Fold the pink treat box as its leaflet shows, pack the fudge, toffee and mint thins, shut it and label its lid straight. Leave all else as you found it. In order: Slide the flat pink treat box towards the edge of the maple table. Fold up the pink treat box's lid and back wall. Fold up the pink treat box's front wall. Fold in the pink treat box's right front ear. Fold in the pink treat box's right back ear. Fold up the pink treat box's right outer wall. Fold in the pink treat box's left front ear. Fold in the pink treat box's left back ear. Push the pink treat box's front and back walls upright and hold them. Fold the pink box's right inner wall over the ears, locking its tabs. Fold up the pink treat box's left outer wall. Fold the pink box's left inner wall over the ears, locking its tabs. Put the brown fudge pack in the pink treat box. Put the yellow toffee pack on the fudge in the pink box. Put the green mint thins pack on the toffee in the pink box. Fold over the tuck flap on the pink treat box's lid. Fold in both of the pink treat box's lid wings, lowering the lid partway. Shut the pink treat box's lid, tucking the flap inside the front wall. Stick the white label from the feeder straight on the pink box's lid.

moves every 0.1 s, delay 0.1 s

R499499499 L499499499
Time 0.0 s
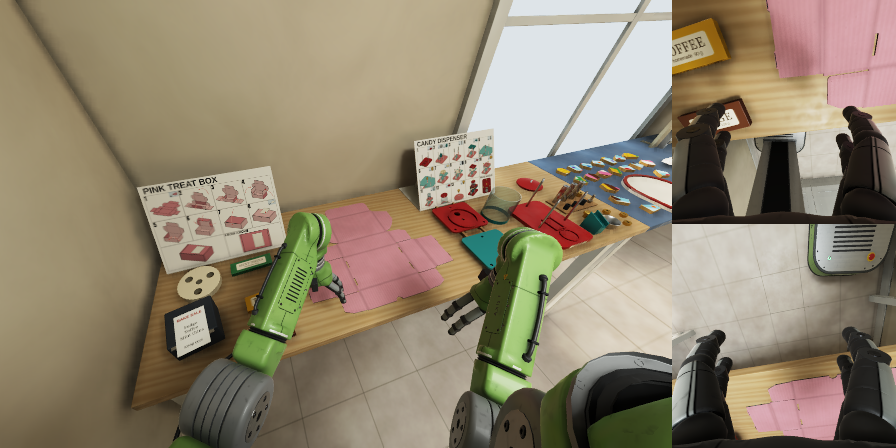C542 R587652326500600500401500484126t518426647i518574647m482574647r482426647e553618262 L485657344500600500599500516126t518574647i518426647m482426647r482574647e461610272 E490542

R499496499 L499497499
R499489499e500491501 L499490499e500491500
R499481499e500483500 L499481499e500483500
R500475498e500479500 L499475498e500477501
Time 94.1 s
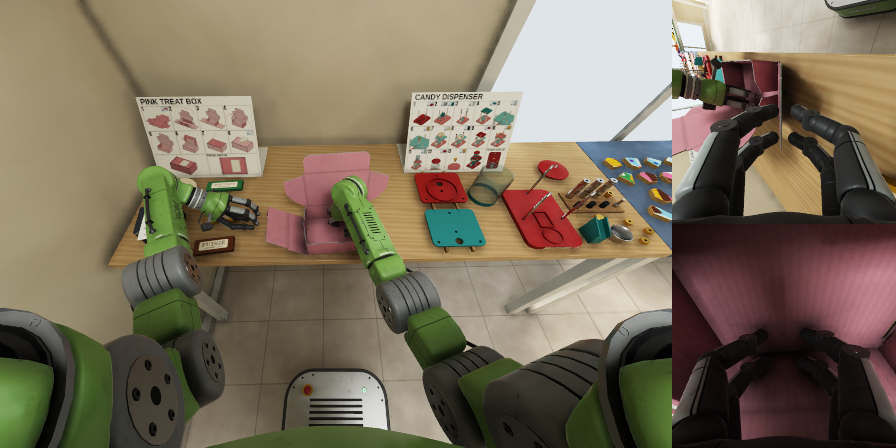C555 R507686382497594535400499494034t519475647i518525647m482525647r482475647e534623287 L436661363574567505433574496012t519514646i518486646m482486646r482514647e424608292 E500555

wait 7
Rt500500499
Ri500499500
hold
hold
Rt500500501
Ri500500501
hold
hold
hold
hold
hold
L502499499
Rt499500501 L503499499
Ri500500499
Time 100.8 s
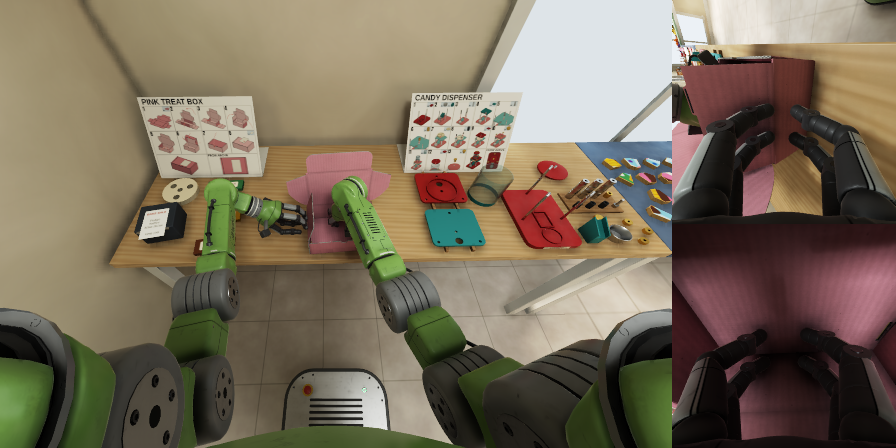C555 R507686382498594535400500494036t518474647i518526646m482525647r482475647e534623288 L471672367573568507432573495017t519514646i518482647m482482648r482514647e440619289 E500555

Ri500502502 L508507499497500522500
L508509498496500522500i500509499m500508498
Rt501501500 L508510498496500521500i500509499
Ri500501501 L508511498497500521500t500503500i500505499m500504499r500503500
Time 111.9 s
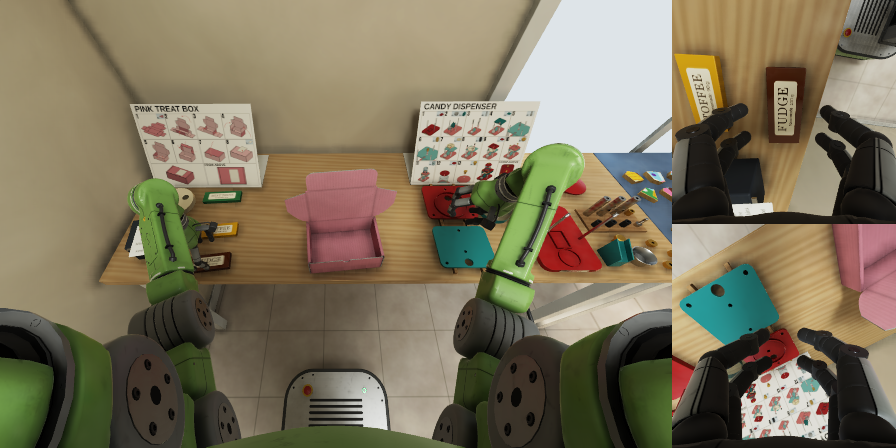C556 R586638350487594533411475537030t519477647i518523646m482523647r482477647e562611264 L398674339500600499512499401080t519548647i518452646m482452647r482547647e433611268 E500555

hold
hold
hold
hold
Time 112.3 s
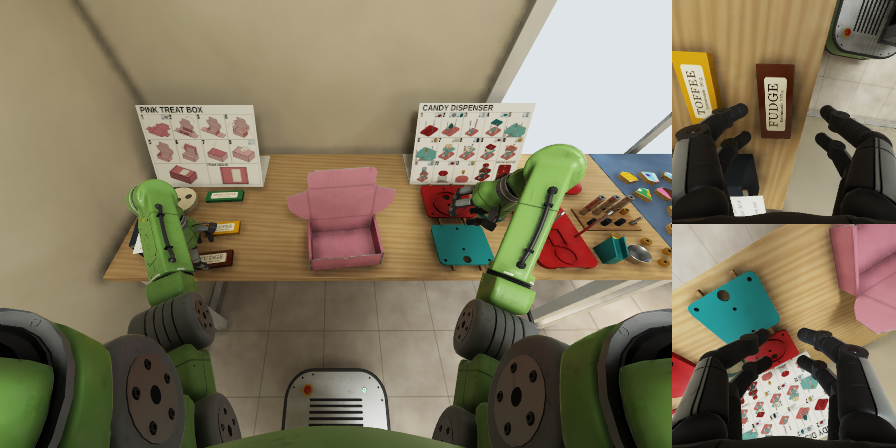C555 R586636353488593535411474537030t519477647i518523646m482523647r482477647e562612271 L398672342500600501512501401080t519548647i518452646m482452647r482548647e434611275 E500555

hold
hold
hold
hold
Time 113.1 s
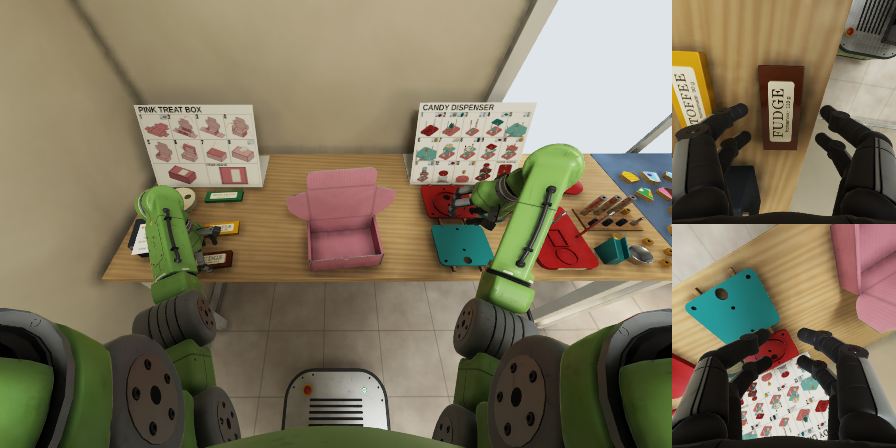C555 R586637352488593534411475537030t519477647i518523646m482523647r482477647e562612269 L398681342500600500512500401080t519548647i518452646m482452647r482548647e433614274 E500555

L500517499
hold
hold
Lt500497500i500503500m500503500r500497500
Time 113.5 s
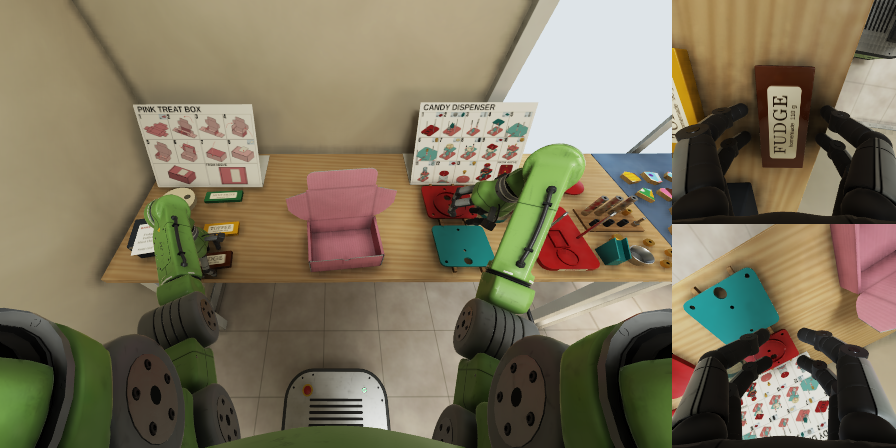C555 R586637352488593534411475537030t519477647i518523646m482523647r482477647e562612268 L398687342500600500512500401080t519548647i518452646m482452647r482548647e433617274 E500555

Lt500491500i500509500m500508500r500492500
Lt500488500i500512500m500512500r500488500
L500500500t500490500i500512500m500512500r500488500
Lt500489500i500512500m500512500r500488500
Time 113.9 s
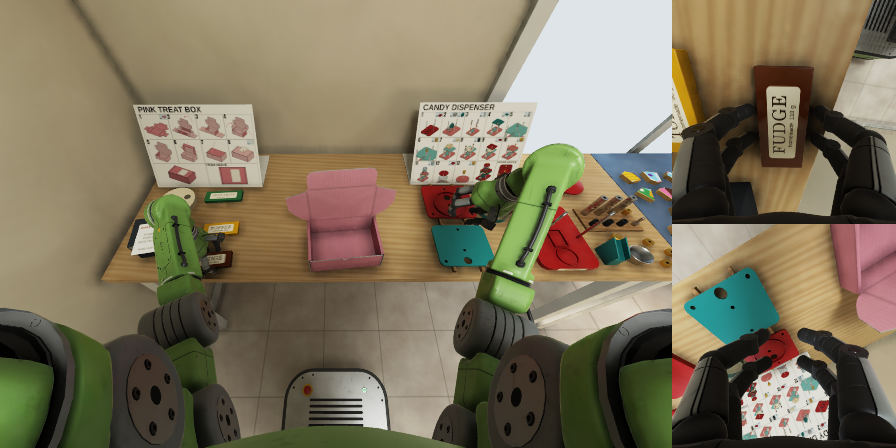C555 R586637352488593534411475537030t519477647i518523646m482523647r482477647e562612268 L398687342500600500512500401061t519538647i518461646m482461647r482539647e433617274 E500555

Lt500489500i500512500m500512500r500488500
Lt500498499i500503499m500503499r500497499
Lt500495498i500510498m500510498r500491498
Lt500490497i500517496m500517496r500484496
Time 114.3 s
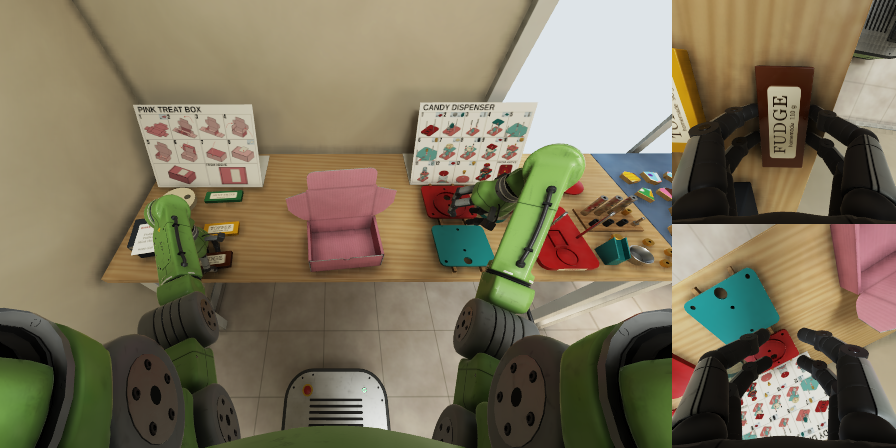C555 R586637352488593534411475537030t519477647i518523646m482523647r482477647e562612268 L398688342500600500512500401052t519533647i518465647m482465647r482534647e433617274 E500555

Lr500483496
L500497499
L500486499
L500477499
L500482499
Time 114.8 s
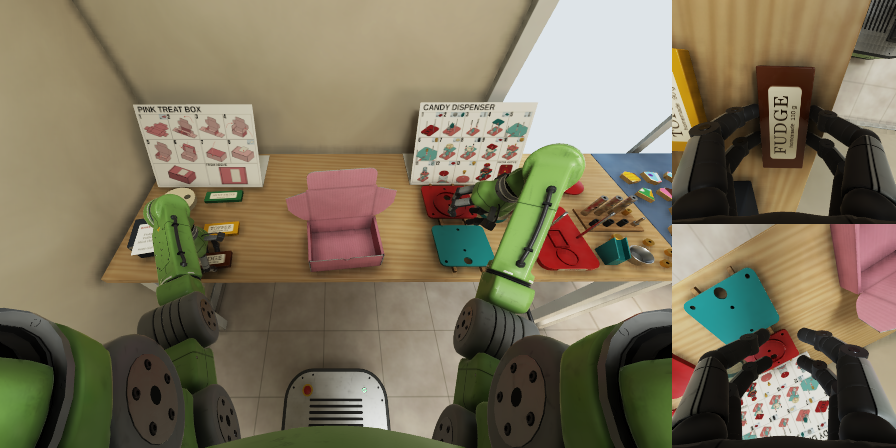C555 R586637352488593534411475537030t519477647i518523646m482523647r482477647e562612268 L398686342500600500512500401050t519533646i518467646m482467647r482533646e433616273 E500555

L500493499
hold
hold
hold
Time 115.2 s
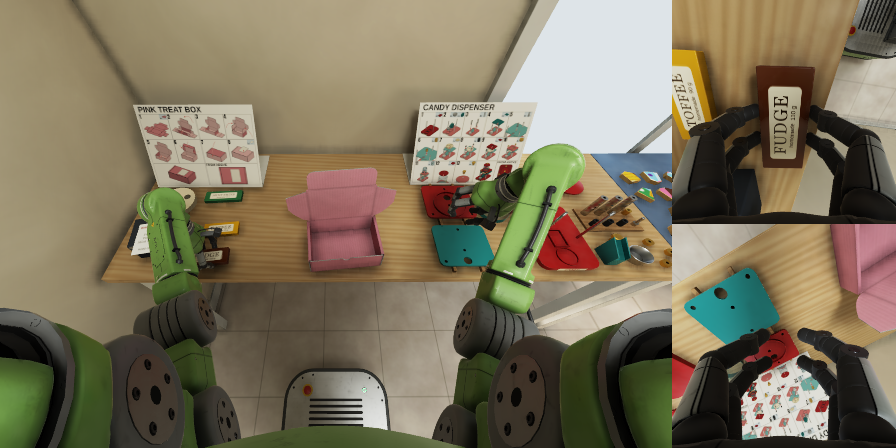C555 R586637352488593534411475537030t519477647i518523646m482523647r482477647e562612268 L397681342500600500512500401050t519533646i518467646m482467647r482533646e433614274 E500555

hold
L500498498
hold
hold
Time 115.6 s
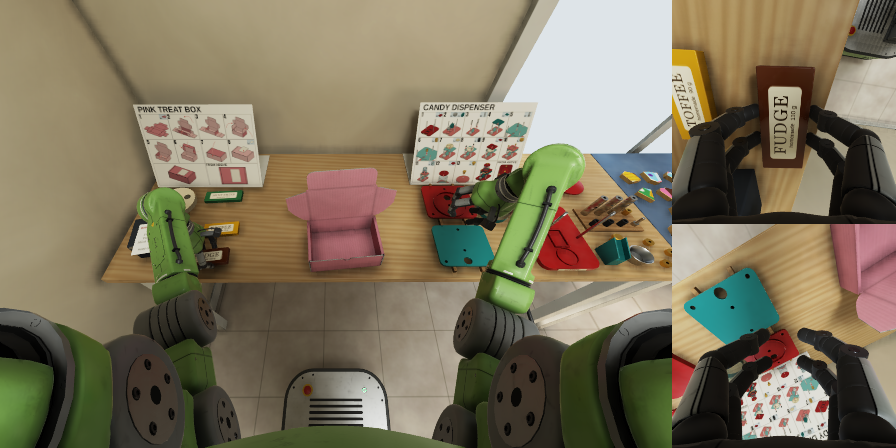C555 R586637352488593534411475537030t519477647i518523646m482523647r482477647e562612268 L397681342500600500512500401050t519533646i518467646m482467647r482533646e433614273 E500555

hold
L521496507500500498500
L542493513500500497500
L552490513501500497500
L553488509500500497500
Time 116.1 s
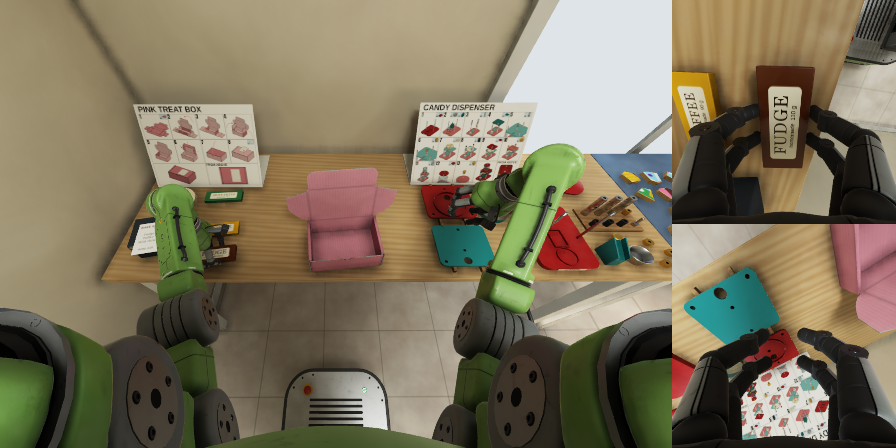C555 R586637352488593534410475537030t519477647i518523646m482523647r482477647e562612268 L406680345502600500512500401050t519533646i518467646m482467647r482533646e436613274 E500555

L553486506500500498500
Re500499501 L552486504500500498500e515501497
L552486502
L551486500500500498500
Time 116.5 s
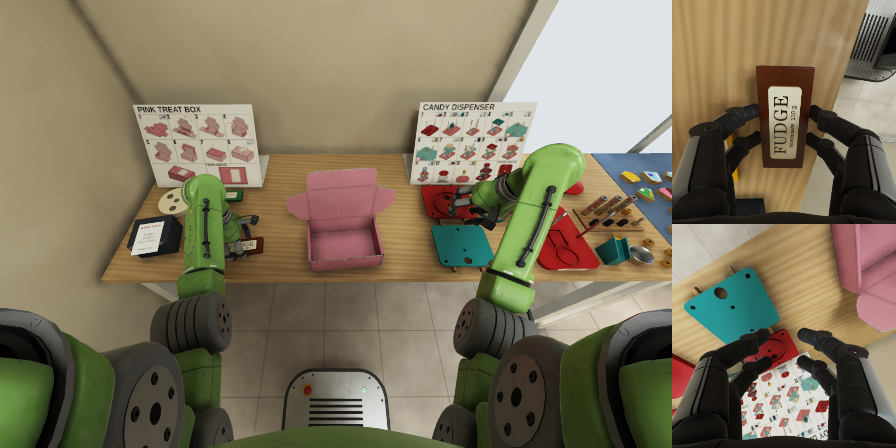C555 R586637352488593534411475537030t519477647i518523646m482523647r482477647e562611268 L428674348504600500512500401050t519533646i518467646m482467647r482533646e442611273 E500555

L552485500
L552486499
L553487500
L553488500500501500500
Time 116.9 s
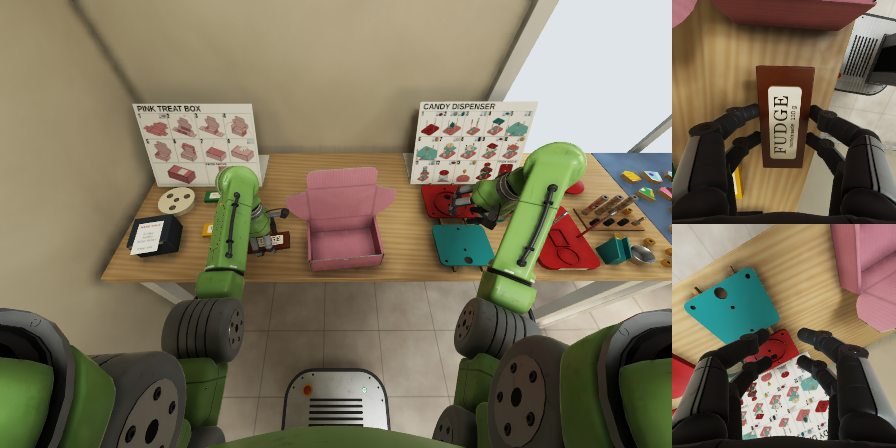C555 R586636352488593534411475537030t519477647i518523646m482523647r482477647e562611268 L450668349505600501512500401050t519533646i518467646m482467647r482533646e449609271 E500555

L553489500
L553491501
L553494502500500500500
L553496504500501501500
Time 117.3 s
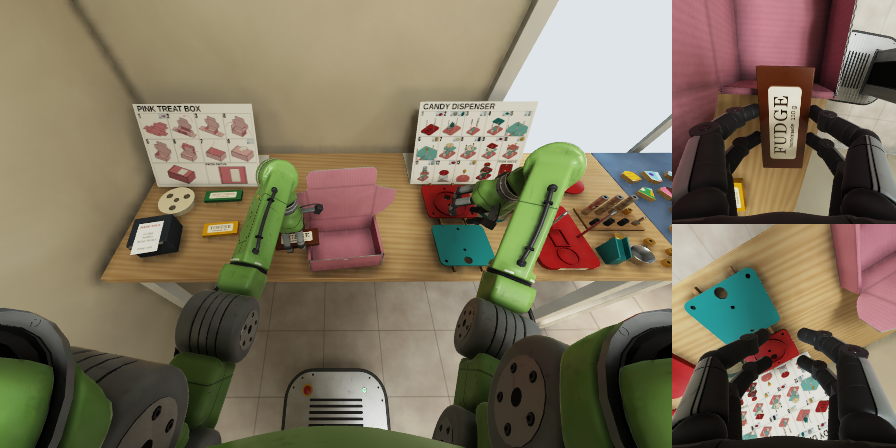C555 R586637352488593534411475537030t519477647i518523646m482523647r482477647e562611268 L473664349505600500512500401050t519533646i518467646m482467647r482533646e455605273 E500555

L553498506500501502500
L552502508500500502500
L546511509500500502500
L537521508
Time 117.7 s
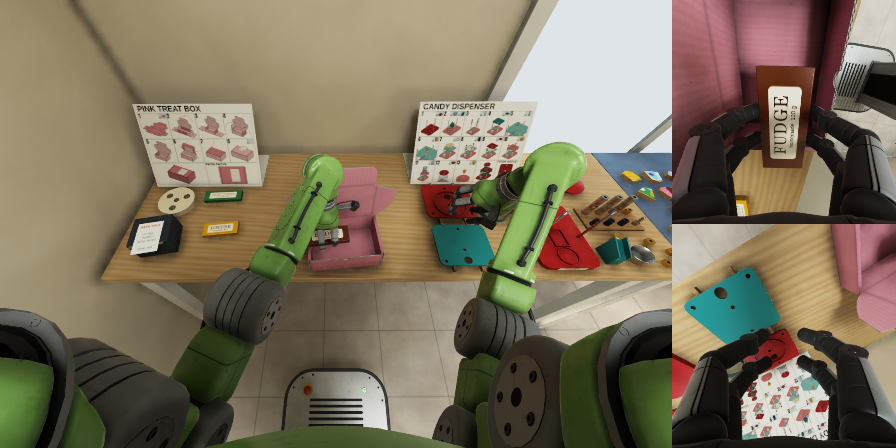C555 R586637352488593534411475537030t519477647i518523646m482523647r482477647e562611268 L496664352501600500511500401050t519533646i518467646m482467647r482533646e465603280 E500555

L521535505501501500500
L506545501
L498541498
L497529499t500492499i500512498m500512498r500488498
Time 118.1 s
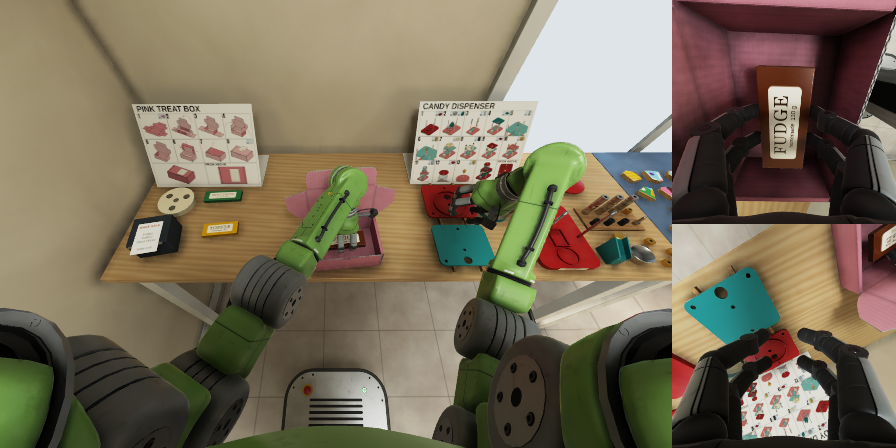C555 R585637352487593534411475537030t519477647i518523646m482523647r482477647e561611268 L506678354499600499510500401050t519533646i518467646m482467647r482533646e471606285 E500555

L497515499t500497499i500504499m500504499r500496499
L498505499t500501500i500499500m500499500r500501500
Lt500501500i500499500m500499500r500501500
Lt500502500i500499500m500498500r500501500
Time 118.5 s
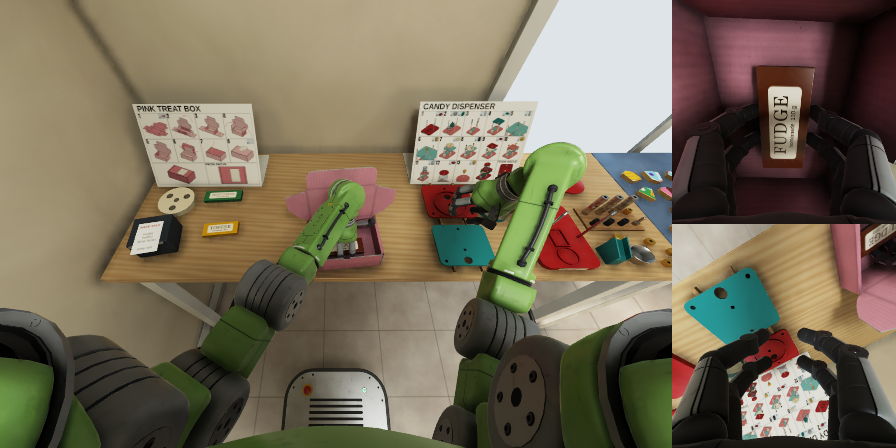C555 R586637352487593534411475537030t519477647i518523646m482523647r482477647e562611268 L506686354500600500510500401052t519534646i518466646m482466647r482534646e471610286 E500555

Lt500502500i500498500m500498500r500502500
Lt500505500i500495500m500495500r500505500
Lt500504500m500496500
Li500497500
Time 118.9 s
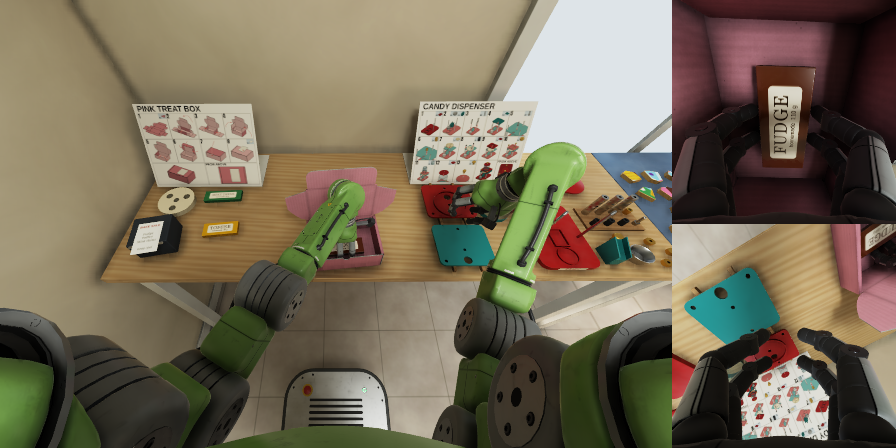C555 R586637352487593534411475537030t519477647i518523646m482523647r482477647e561611268 L506686354500600500510500401062t519539646i518461647m482461647r482539647e471610286 E500555

Lr500501500
R499499499
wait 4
L498499499
hold
hold
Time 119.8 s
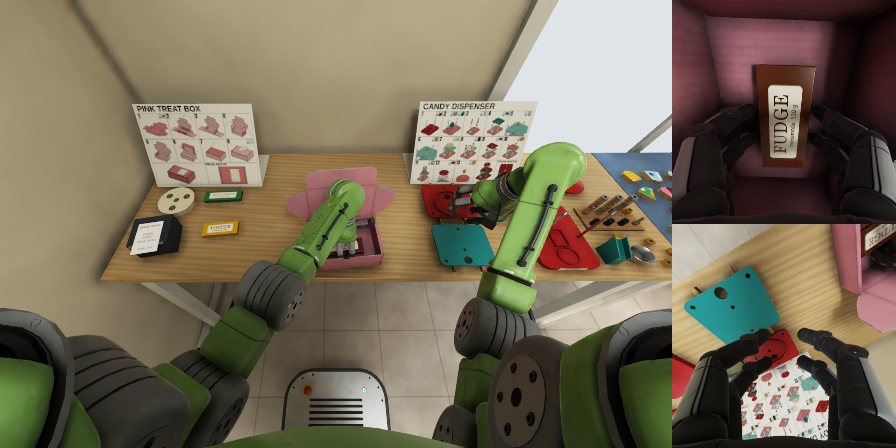C555 R586637352487593534411475537030t519477647i518523646m482523647r482477647e561611268 L506686354500600500510500401063t519540646i518460646m482460647r482539647e471610286 E500555

hold
L499483499e500498499
L499466499e499494498
L499457499e500489499
L496460497t500503500i500497500m500497500r500503500
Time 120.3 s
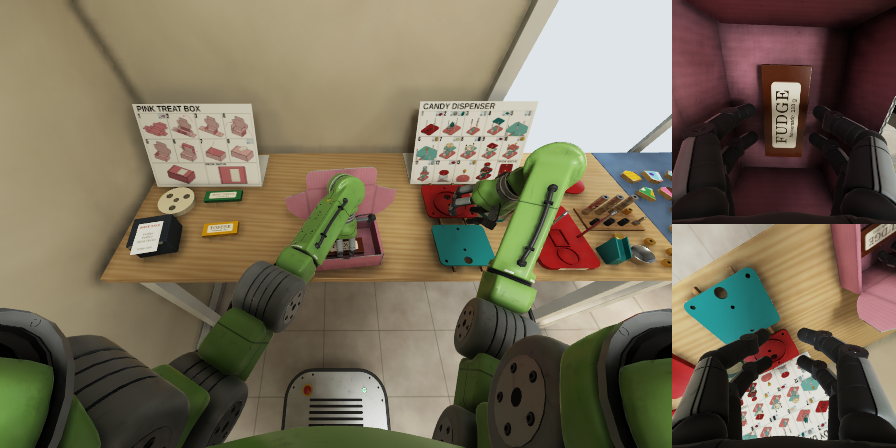C555 R586637352487593534411475537030t519477647i518523646m482523647r482477647e561611268 L506677354500600501510501401063t519540646i518460646m482460647r482539647e470608284 E500555

L479469491t500505500i500495500m500495500r500506500
L460481484i500495500m500495500r500505500
L449487483499501500500e476508478
L446491485
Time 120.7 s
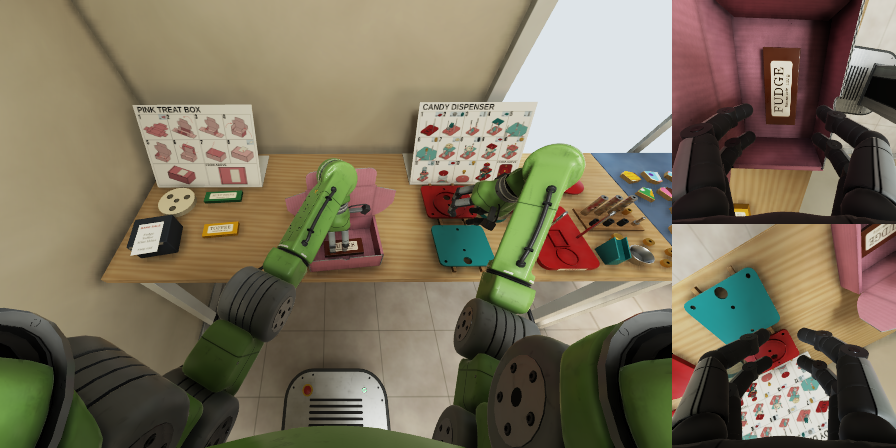C555 R585637352487593534411474537030t519477647i518523646m482523647r482477647e561611268 L497667351500600501510501401072t519544646i518456647m482456647r482544647e465606279 E500555

L445495489499501500500
L445498494500501500500
L445503498
L446506501499501501500
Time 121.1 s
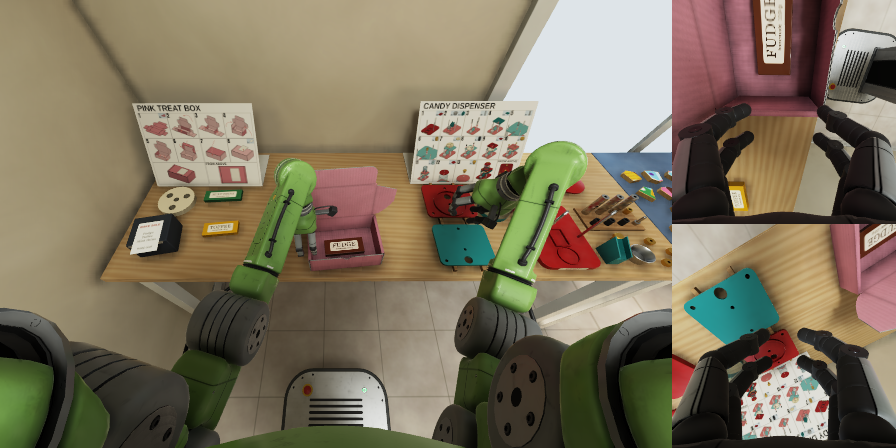C555 R586636352487593534411474537030t519477647i518523646m482523647r482477647e562610269 L475663347501600501508501400073t519544646i518455646m482455647r482545647e456608272 E500555

L446507506
L447509509
L448510513
L449510515
